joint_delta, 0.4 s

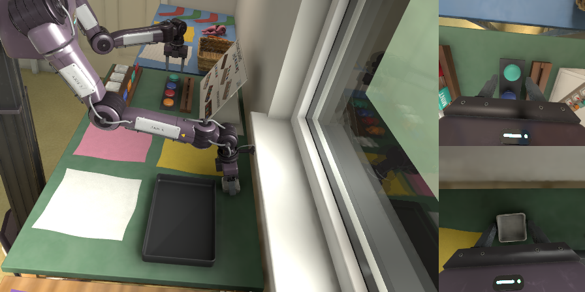R joints 28 7 14 59 -6 -73 -1, 627 -363 20, 25 -4 -97, -16 -99 0, 70. L joints 22 8 14 75 20 -98 -140, 539 393 69, 0 -1 -100, 97 -25 1, 61. Torso joints 795. Base. Camera 246 -1150 846, 29 74 -61, 96 -25 16

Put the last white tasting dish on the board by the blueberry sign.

R499500499502500498500494 B500500500
